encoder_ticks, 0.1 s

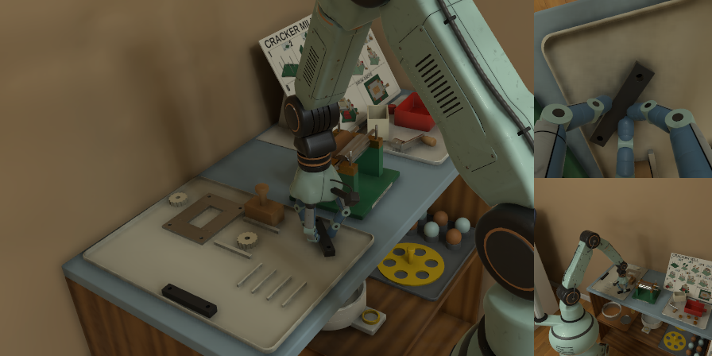R joints 42 28 117 10 30 -75, 304 -291 21, -1 1 -100, 91 41 0, 15, tips 0 -22 147, 8 9 144, -9 9 144. Torso joints 279. Base. Camera 113 622 713, 25 -82 -52, -97 -24 -9
2525,2365,3379,2165,2394,1199,15,0,-22,147,8,9,144,-9,9,144,279,0,0,2048

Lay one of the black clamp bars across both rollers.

2525,2365,3379,2165,2394,1199,0,0,-10,142,8,0,142,-9,2,142,279,0,0,2048
